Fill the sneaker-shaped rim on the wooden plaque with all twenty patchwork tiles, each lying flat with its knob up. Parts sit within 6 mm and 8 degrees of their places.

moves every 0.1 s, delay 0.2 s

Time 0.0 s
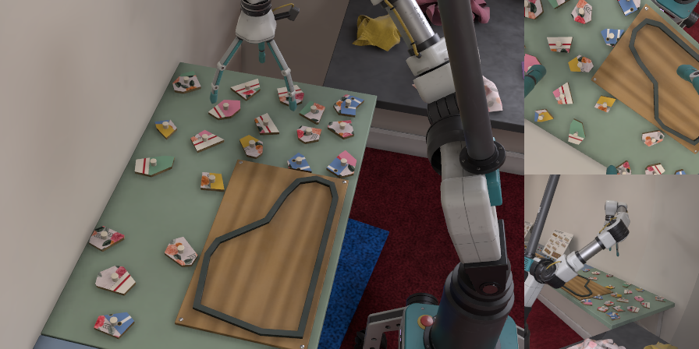C547 R499783577500600500486500401175t500404700i583548700m417548700e563738632

R501499499
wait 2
R501500499e499500501
Re500498501
Re501496501
Re501494501
R500500498e501493502
Re501492502
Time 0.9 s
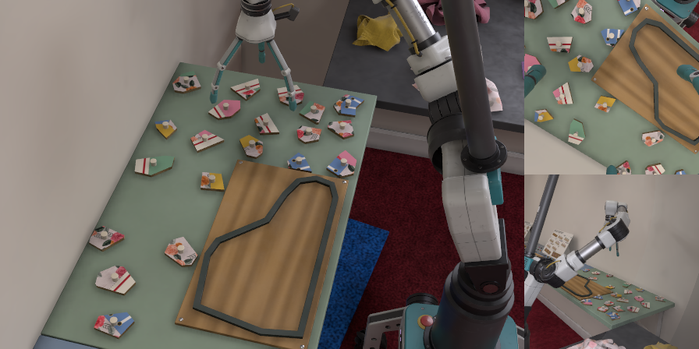C547 R499783577500600500486500401175t500404700i583548700m417548700e564736632

Re502491502
Re502490502
Re503489502
R501500499e503487502
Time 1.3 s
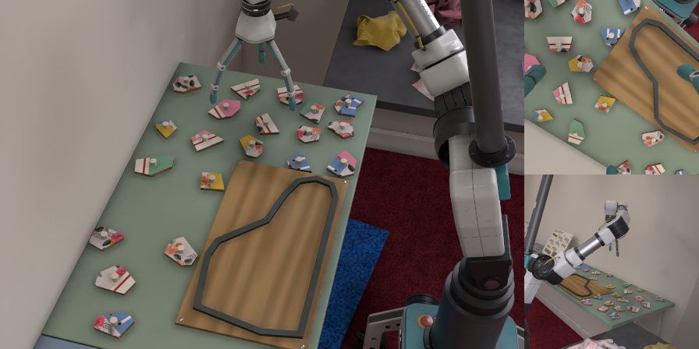C547 R498784577500600500486500401175t500404700i583548700m417548700e565732632

Re503486502
Re504485501
Re503485501
Re503484501
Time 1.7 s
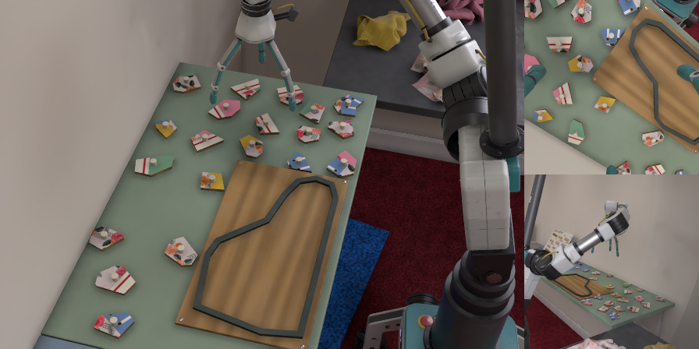C547 R498784577500600500486500401175t500404700i583548700m417548700e566727632

Re503483501
Re503483501
R501499499e502484501
Re502484501
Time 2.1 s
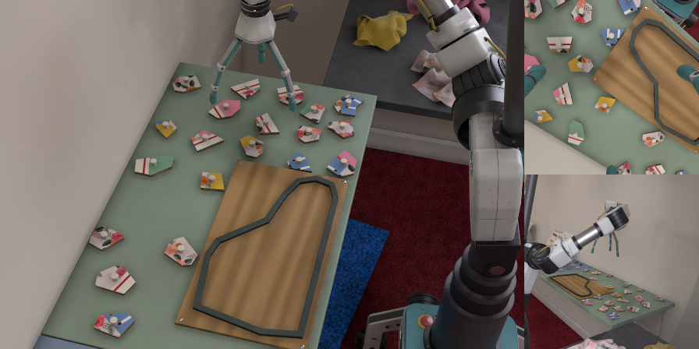C547 R499784577501600500486500401175t500404700i583548700m417548700e568721632

Re501484501
Re501484501
Re501484501
Re501485501
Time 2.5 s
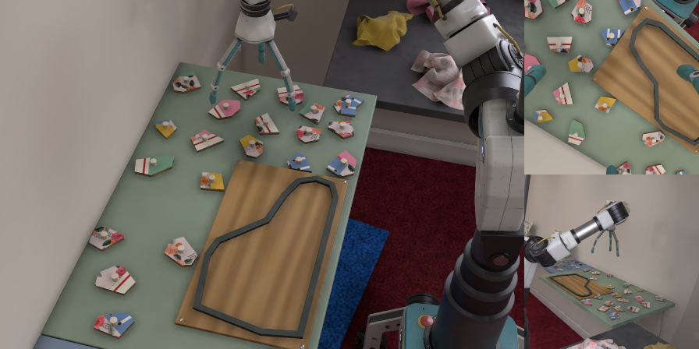C547 R498784577501600500486500401175t500404700i583548700m417548700e568714632

Re500486501
Re500486501
Re500486501
Re499486501
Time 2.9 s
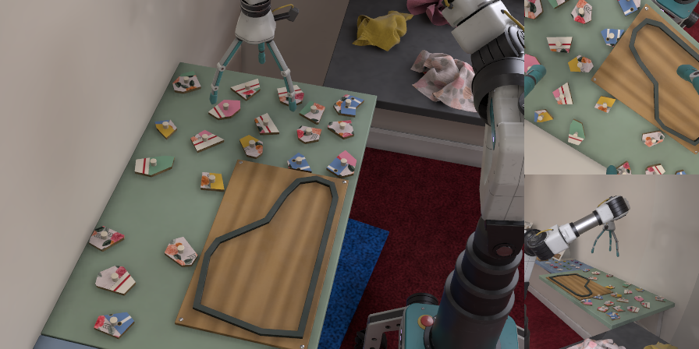C547 R498784577501600500486500401175t500404700i583548700m417548700e569709632

Re499485501
R501498499e499485501
Re499486501
Re498487501
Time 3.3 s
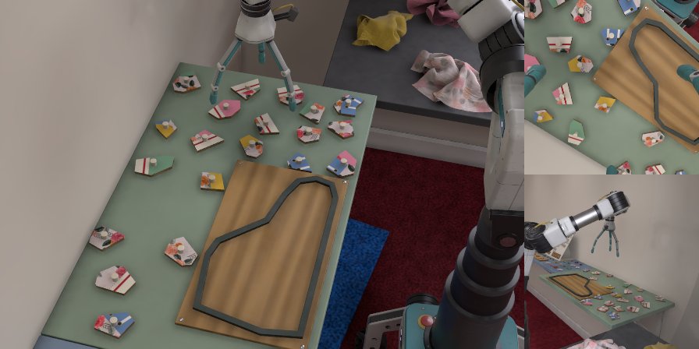C547 R498784577501600500486500401175t500404700i583548700m417548700e568703632

Re498487501
Re498486501
Re497486501
R501498498e497486501
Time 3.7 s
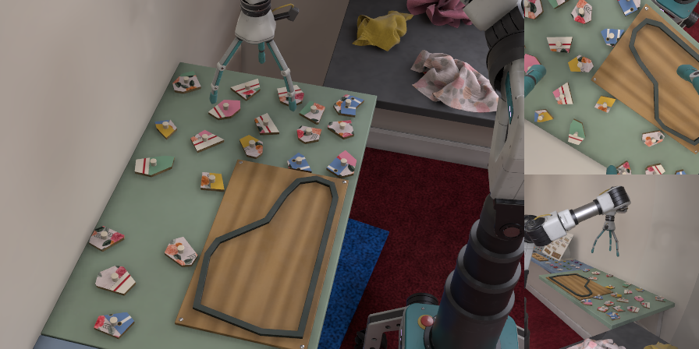C547 R498784577501600500486500401175t500404700i583548700m417548700e568698631

Re497488501
Re498490501
Re498493502
hold
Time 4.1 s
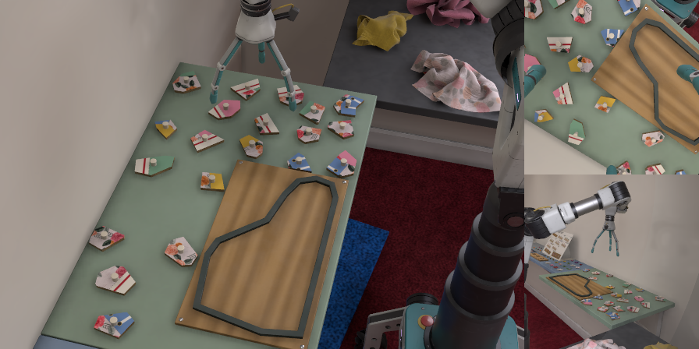C547 R499784577501600500486500401175t500404700i583548700m417548700e567693631

Re499495502
R501498499
hold
Re500499501
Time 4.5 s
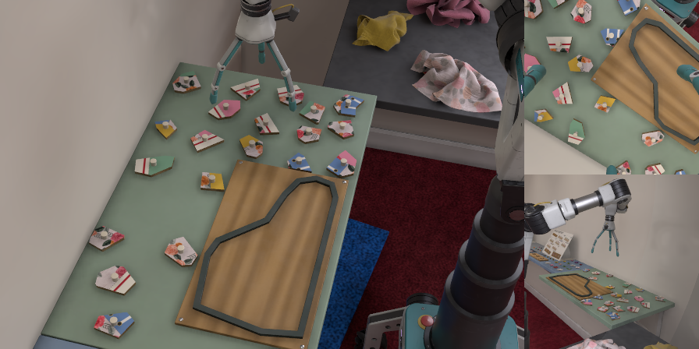C547 R499784577500600500486500401175t500404700i583548700m417548700e566691631

hold
hold
hold
hold
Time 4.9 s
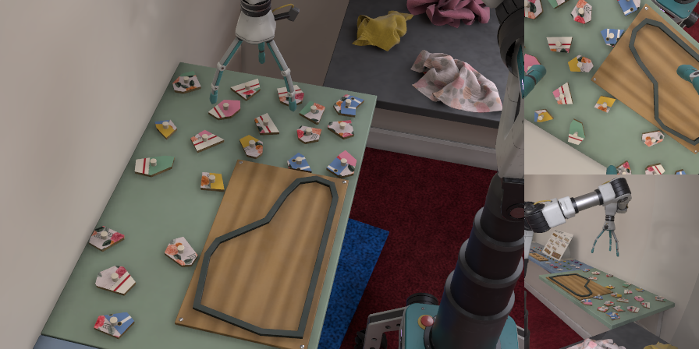C547 R499783577500600500486500401175t500404700i583548700m417548700e566690631

hold
R502499498500499500500
R505501496499498499500e499511507
R507503494498497499500e499518511
R509504494497497498500e499526515
R511505495496496498500e500533518
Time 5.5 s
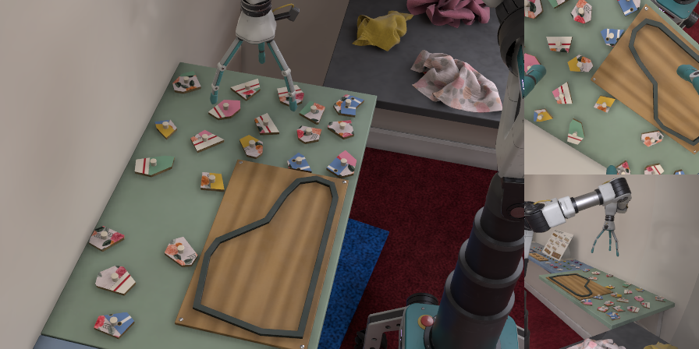C547 R499784576501600499487499401175t500404700i583548700m417548700e566692633

R512504497496496498500e502539521
R512504501495496498500e505543523
R512503508496498499500e508546524
R512502515496499499500e513548526
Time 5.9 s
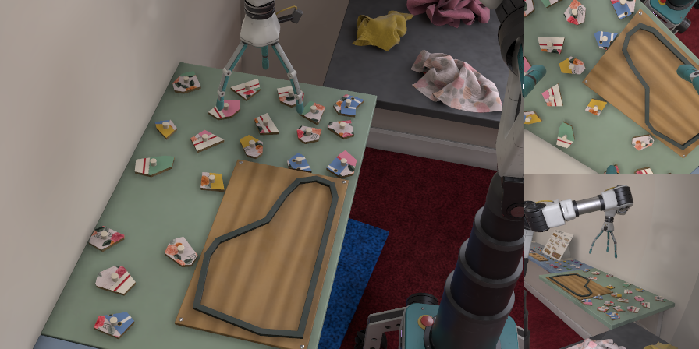C547 R503786575503600495492495400175t500404700i583548700m417548700e566704639

R511501524497501500500e517549526
R511501532498503501500e521549527
R511501540499505501500
R512500547501507501500e530544525
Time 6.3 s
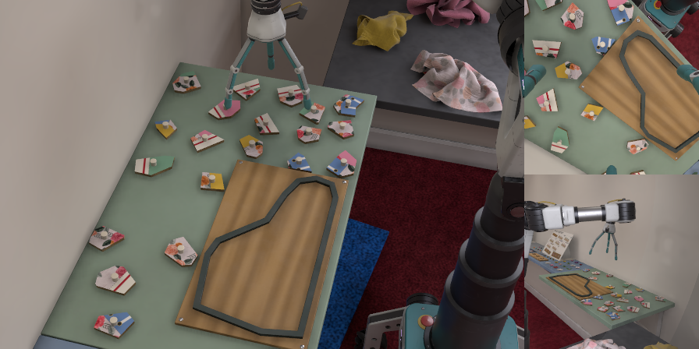C547 R506787580504599490493490401175t500404700i583548700m417548700e571720647

R514500552502508501500e532543523
R516501556504510501500e532543520
R517500557505511501500e534531519
R518499555506511500500e531523516
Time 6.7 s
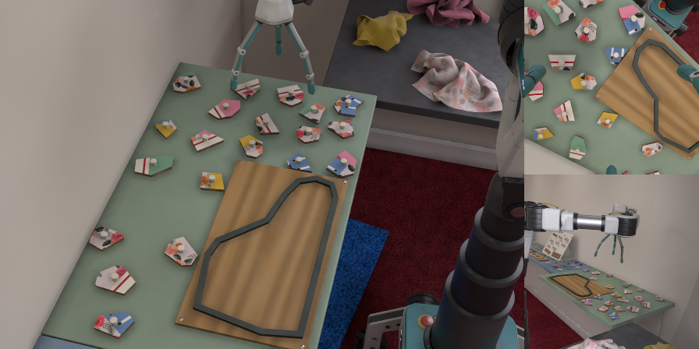C547 R511787599501600490484491402175t500404700i583548700m417548700e581734655

R518497550506510500500e528519513
R517497543506509500500e525514511
R515497535505507500500e522511509
R512497525504506500500e516508506
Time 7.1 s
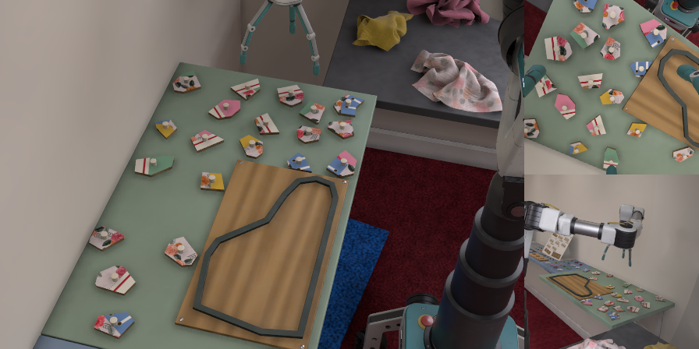C547 R516787617500600496472496404175t500404700i583548700m417548700e591741660

R508497516
R504498507
hold
hold
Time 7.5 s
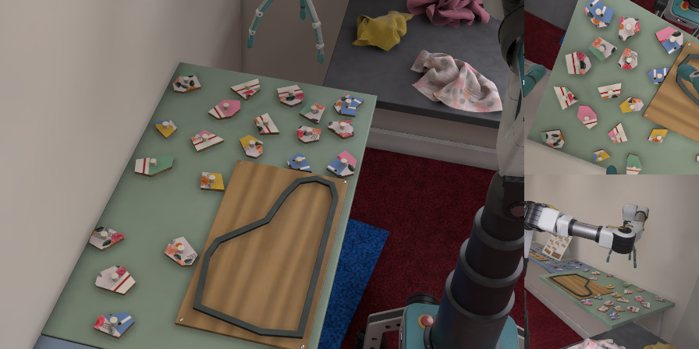C547 R519787624499600499467499406175t500404700i583548700m417548700e595743661

hold
hold
hold
R501498498
R502497497
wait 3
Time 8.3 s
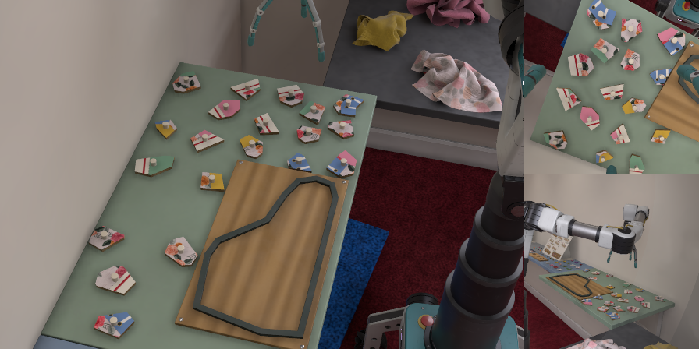C547 R520787625500600500467500406175t500404700i583548700m417548700e595743661

R497504499t500502500i499499500m501499500e501497501
R493509501t500507500i494497500m506497500e499496500
R489515502t500512500i490494500m510494500e497498499
R486519503t500511500i490495500m510494500e496502498
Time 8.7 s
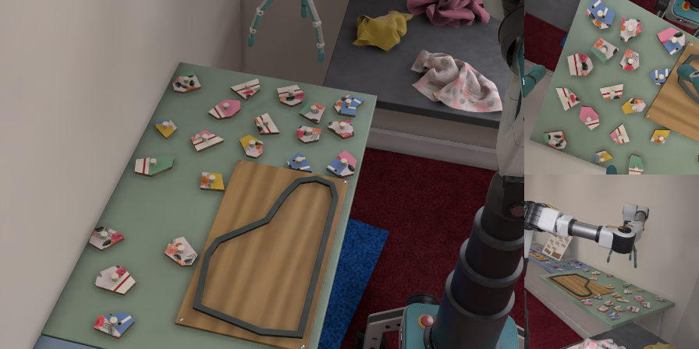C547 R519788625500600500467500406174t500407700i581547700m419547700e595742661

R480527504t500511500i491495500m509495500
R474535506t500511500i490495500m510495500
R469542507t500511500i491494500m509495500
R465547509501500500500t500511500i491494500m509494500
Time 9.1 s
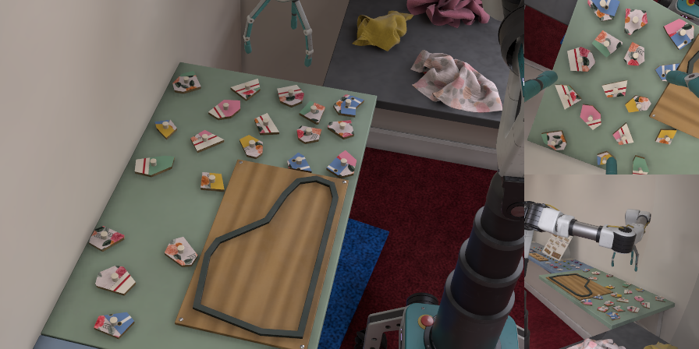C547 R512797627500600499467500406143t500423700i568539700m432539700e592744660

R462551509t500511500i491494500m509494500
R459555510t500511500i490495500m510494500
R460555510t500511500i490495500m510495500
R462553509t500511500i490495500m510495500
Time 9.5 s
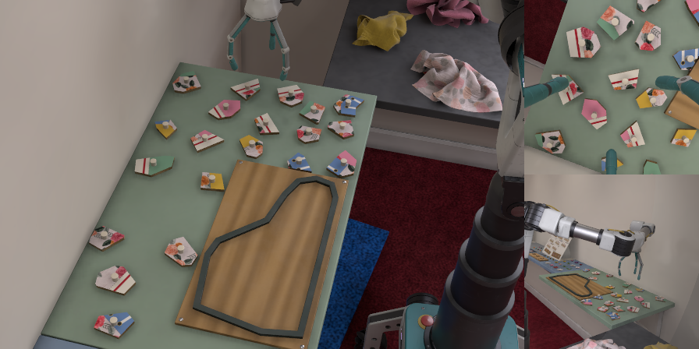C547 R498816631501600500467500406111t500439700i554531700m446531700e584750654

R465547508t500511500i490494500m510494500
R468542508t500512500i490494500m510494500
R474535506t500512500i490494500m510494500
R480528505t500512500i490494500m510494500
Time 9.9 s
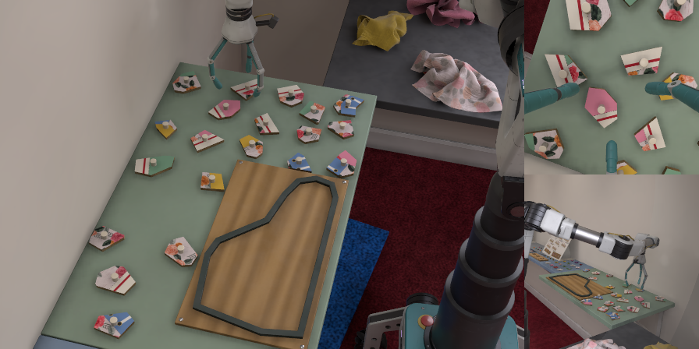C547 R487831634501600500467500406086t500452700i543525700m457525700e575755646

R486520503t500512500i490494500m511494500
R489515502t500512500i489494500m511494500
R493511501t500513500i489494500m511494500
R496509500t500512500i489494500m511494500
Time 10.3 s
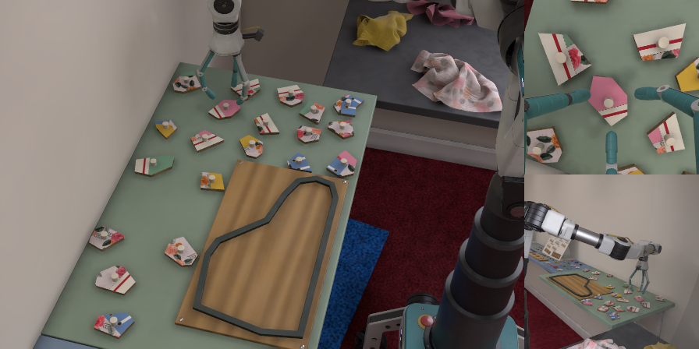C547 R480840636501600500467500406052t500469700i529517700m471517700e569758641

R499507500t500506500i495497500m505497500
R501506499t500503500i495497500m505497500
Rt500504499i496497499m504497499
Rt500511497i487492496m513492496
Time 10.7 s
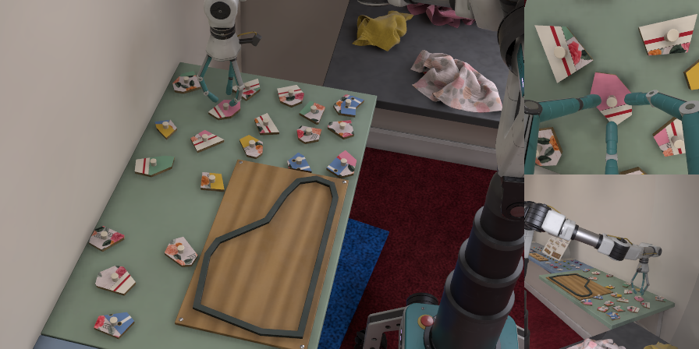C547 R479843636500600500467500406034t500478700i521513700m479512700e568759639

Rt500502499i497498499m503498499
Rt500496501i502501501m498501501
hold
Rm497502501
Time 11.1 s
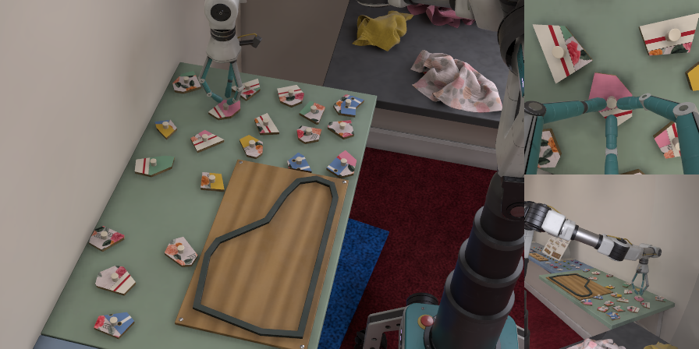C547 R479844636500600500467500406025t500481699i516509699m484509699e568759639

R501502498
R501509498
R501513498t500503499i497498499m503498499
R501514498t500506498i493496498m507496498
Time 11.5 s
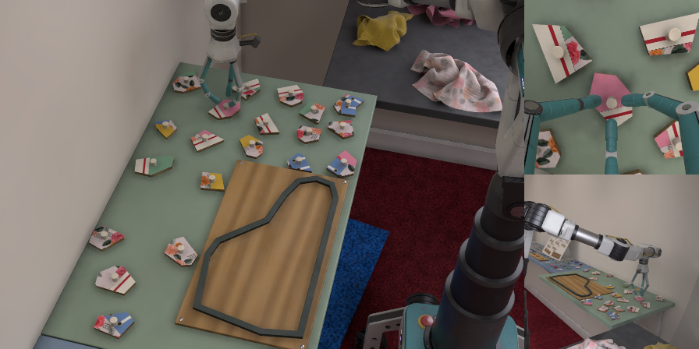C547 R479845636500600500467500406028t500479700i518510699m482510699e568760639

R501510499t500502500i498499500m502499500
R502506499t500504499i495497499m505497499
Rt500498501i503502501m497502501
Rt500498501m497502501
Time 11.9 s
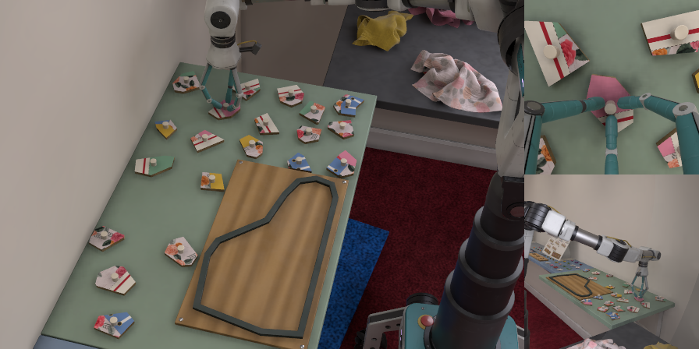C547 R479849635500600500467500406017t500484698i513507698m487507698e568761637

hold
Rt500502501i499499501m502499501
Rt500505500i497498500m504498500
Rt500506500i496498500m505497500
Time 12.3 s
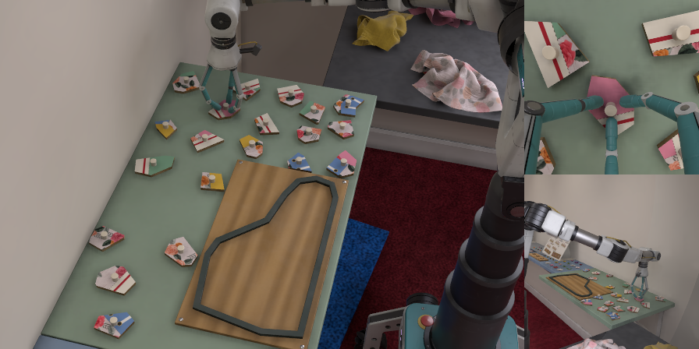C547 R479849636500600500467500406024t500482700i516509699m484509700e568762637

Rt500506500i496498500m505497500
Rt500506500i496498500m504497500
Rt500506500i496498500m505497500
Rt500503499i498499499m503498499
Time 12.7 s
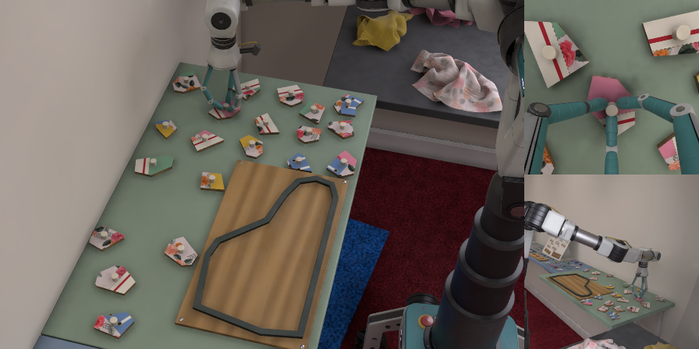C547 R479849636500600500467500406012t500489700i512507700m490506700e568762638

Rt500506497i492495497m508495496
hold
hold
Ri493496497
hold
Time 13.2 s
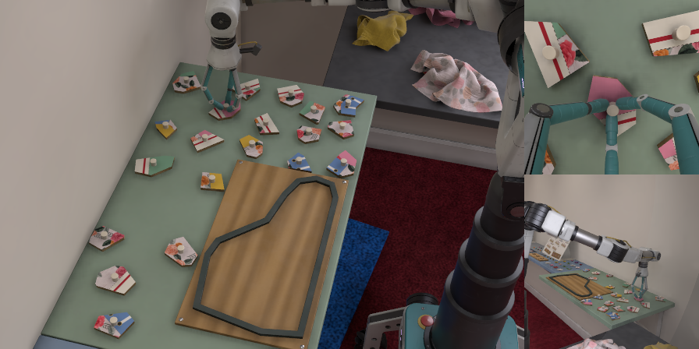C547 R479849636500600500467500406009t500490699i511506700m491506699e568762638

hold
R501488499
R501477498500499500500
R504468493500495500500
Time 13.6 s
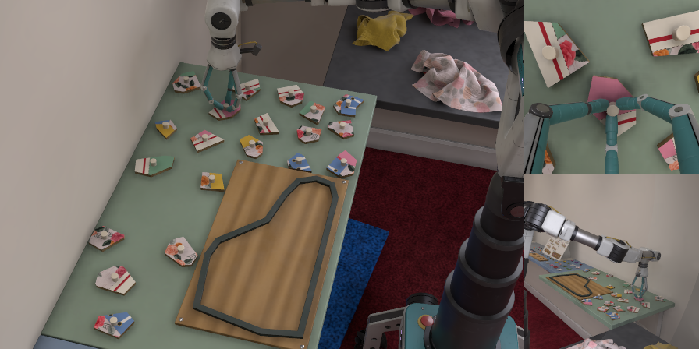C547 R480849636500600500467500406009t500490699i511506699m491506699e568761638

R510467486500489500500
R519471474500477500500
R527476463500466500500
R536484451500454499500
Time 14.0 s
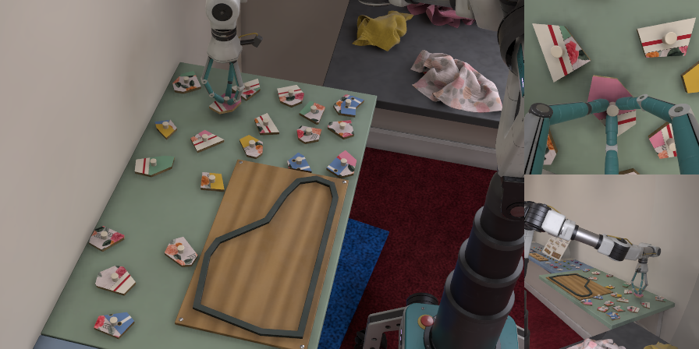C547 R482839632500600500478500403009t500490699i511506699m491506699e571758642

R541490443500446499500
R545494438500442499500
R546496437499441499500
R547496436499440499500
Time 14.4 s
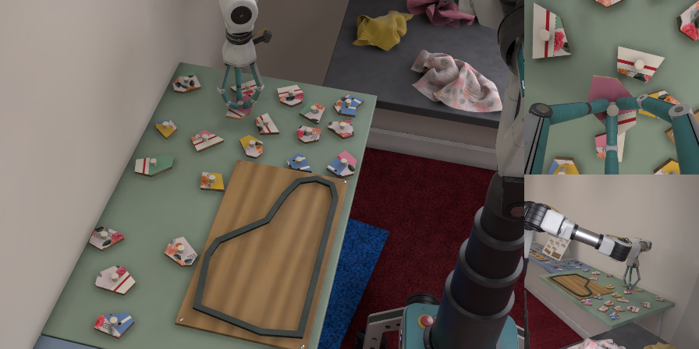C547 R492835617500600501527501404009t500490699i511506699m491506699e577758647

R546497437499440499500
R546498436500440499500
R546499436500440499500
R546500436500440499500
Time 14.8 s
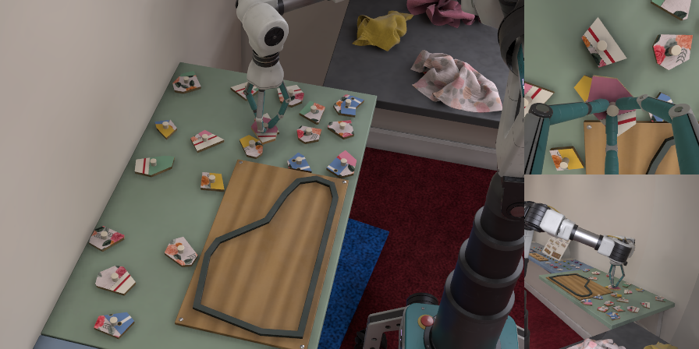C547 R509834593500600501587501451009t500490699i511506699m491506699e579759648

R545501438499441499500
R541502443499447499500
R536503451499454499500
R527508464500466499500
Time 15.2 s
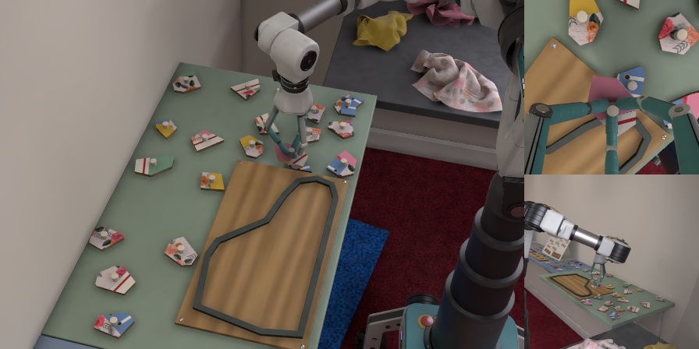C547 R524835572500600500598500518009t500490699i511506699m491506699e575761644

R518513476500477500500m507497498
R510518487500488500500
R505519494
R502514498
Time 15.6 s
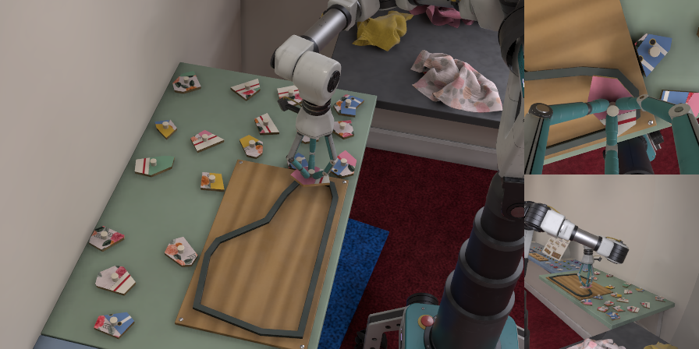C547 R531839563500600501587500549009t500490699i511506699m491506699e572763641

R501507499499500500500
hold
hold
hold
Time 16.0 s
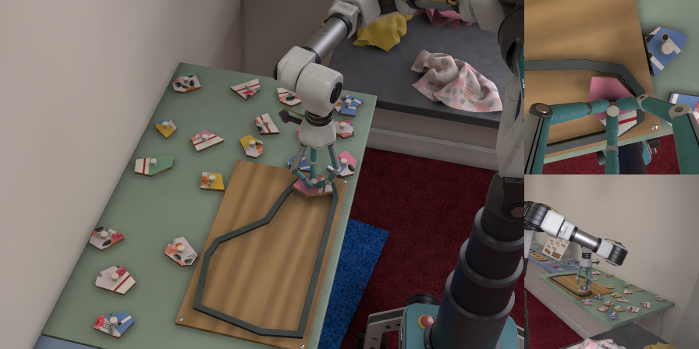C547 R532843562500600500587500550009t500490699i511506699m491506699e573765640

R500502498500502500500
R500505498500504500500
R500508498501504500500
R500509498
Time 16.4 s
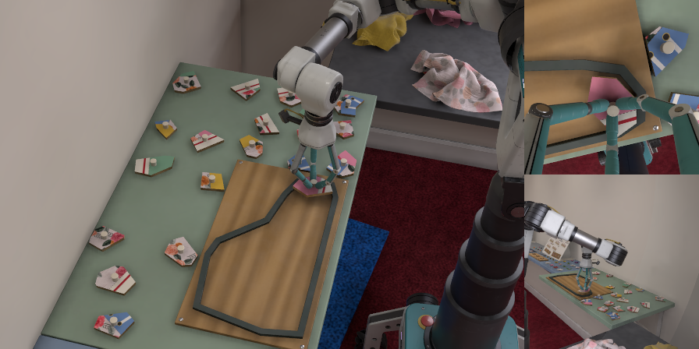C547 R531844562500600500588500548009t500490699i511506699m491506699e573765640

R501508500e502500502
R502506502i492497497m507495497
R502503504
R502502502t500503499i494497498m505497498
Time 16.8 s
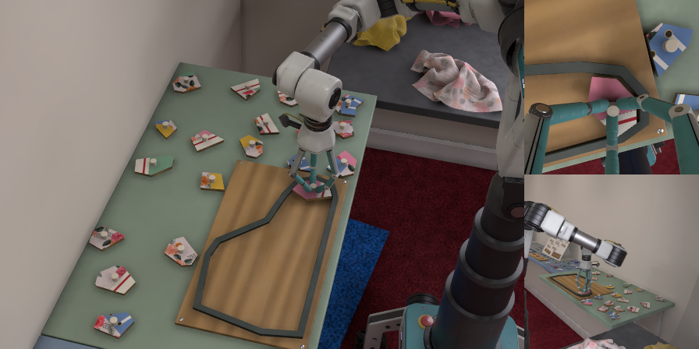C547 R531847563500600500589500546009t500490699i511507699m491506699e573766640

Rt500501500i498499500m502499500
Rt500499500i501500500m500501500
R501499499t500499500i501500500m499501500
Rt500498500i502501500m498501500
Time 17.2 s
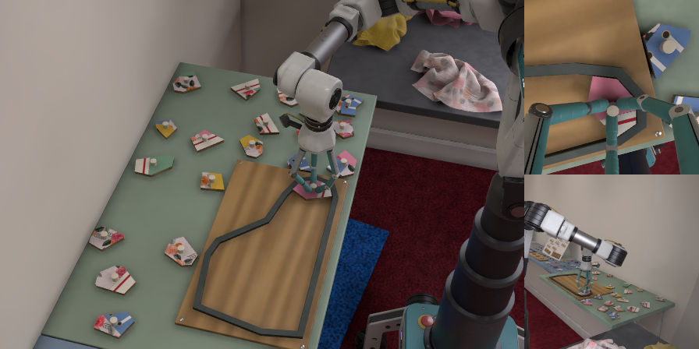C547 R532847563500600500589500546013t500488700i512507700m489507700e574766640

Rt500498500i502501500m498502500
Rt500494500i504502500m495503500
Ri503501500
Rm497501500
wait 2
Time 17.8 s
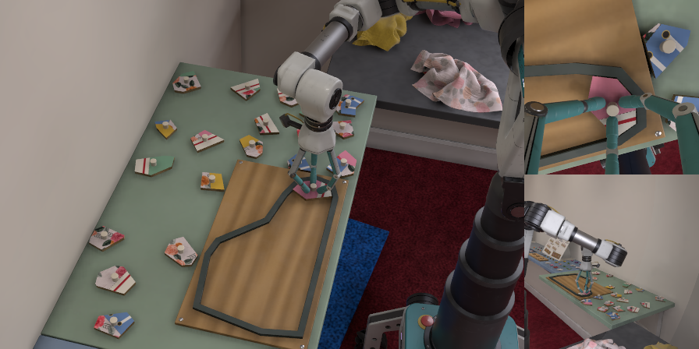C547 R532847563500600500589500546023t500482700i516509700m485509700e574766640

hold
R501489499t500497500i502502500m497501500
R500480501
R497472510
R494473522500500500500
R487479544
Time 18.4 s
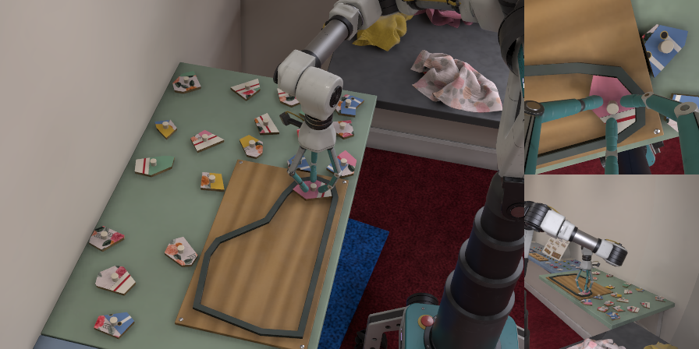C547 R532844563500600500589500546028t500480700i517510700m482510700e574764641

R483489560
R483502559
R487512544
R493516523
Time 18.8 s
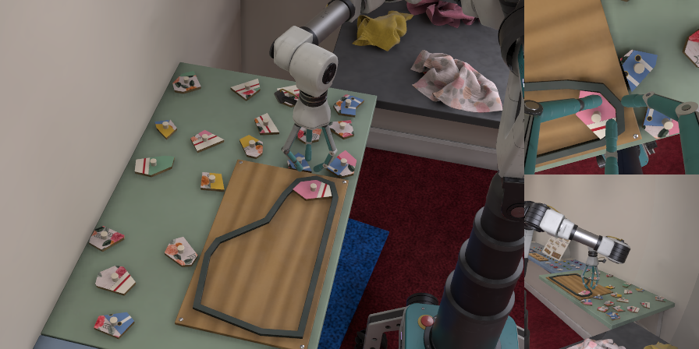C547 R526838581500600500589500546028t500479700i518511700m482510700e582758650

R497515509
R500509501
R501504499500500501500
hold
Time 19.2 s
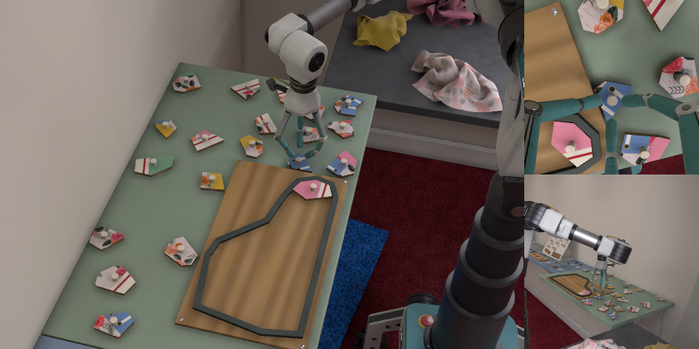C547 R525843587500600500589500546028t500479700i518511700m482510700e584759651

hold
hold
R501505499
R502512499t500501500i499499500m501500500
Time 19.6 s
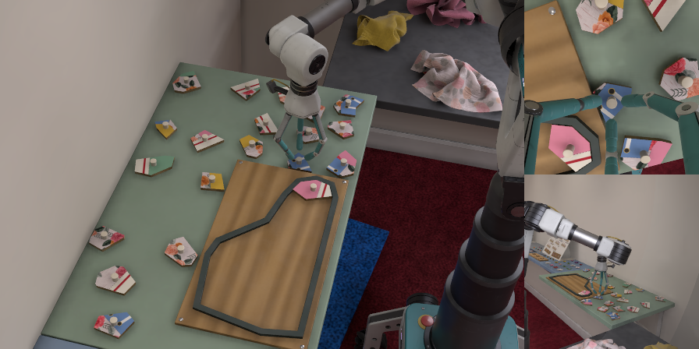C547 R525844587500600500589500546028t500479700i518511700m482510700e585759652

R502515499t500505498i494496498m506497498
R501513499t500502500i499499500m502499500
R501508499
R501504499m498501501
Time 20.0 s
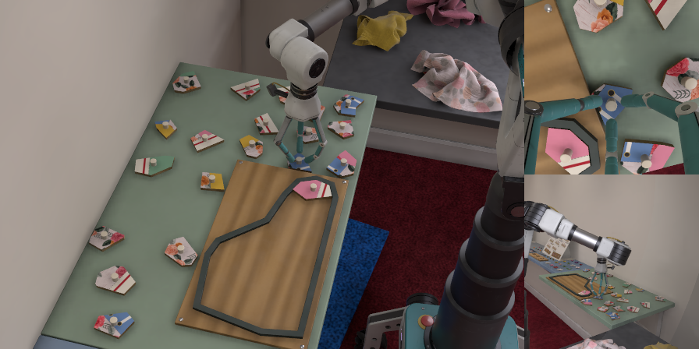C547 R525847587500600500589500546022t500482699i514508699m485509699e585761651

hold
hold
Rt500503500i498498500m502499500
Rt500505500i496497500m504498500
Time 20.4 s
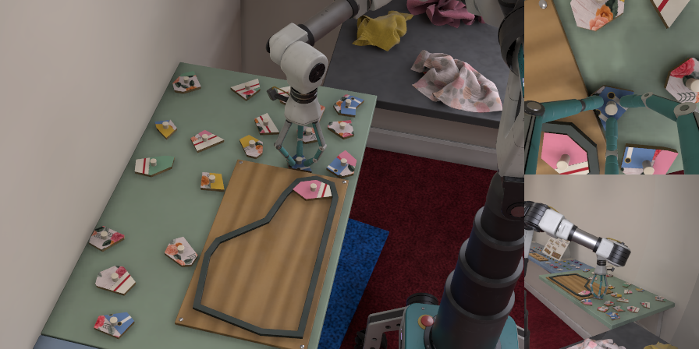C547 R525849587500600500589500546024t500481700i516509700m484509699e585761651

Rt500505500i495497500
Rt500505500i495498500m504497500
Rt500505500i495498500m504497500
Rt500505500i495498500m504497500
Rt500502499i498499499m502499499
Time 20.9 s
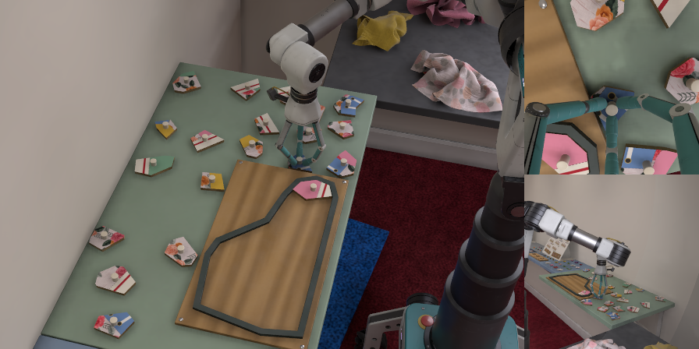C547 R525849587500600500589500546012t500488700i511506700m488506700e585761651

Rt500505498i493496497m507496497
Ri493495496m508496496
Rt500505498
hold
